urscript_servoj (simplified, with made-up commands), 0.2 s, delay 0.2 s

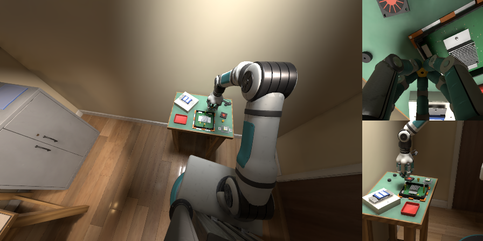R joints -16 42 95 1 44 -91, 610 157 90, 0 1 -100, -28 96 1, 13, tips 0 -15 146, 14 -4 146, 8 11 147, -8 11 146, -14 -5 146. Torso joints 704. Camera 7 209 834, 48 16 -86, 31 -95 0
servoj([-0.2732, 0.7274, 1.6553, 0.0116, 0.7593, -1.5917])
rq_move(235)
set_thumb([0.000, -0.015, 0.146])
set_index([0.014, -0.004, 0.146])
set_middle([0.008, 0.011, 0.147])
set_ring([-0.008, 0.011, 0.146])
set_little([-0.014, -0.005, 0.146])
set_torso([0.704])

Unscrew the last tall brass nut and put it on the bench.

servoj([-0.1956, 0.8487, 1.5004, 0.0069, 0.7928, -0.7820])
rq_move(255)
set_thumb([0.000, -0.007, 0.142])
set_index([0.002, -0.002, 0.139])
set_middle([0.001, 0.001, 0.140])
set_ring([0.000, 0.002, 0.140])
set_little([-0.003, -0.002, 0.140])
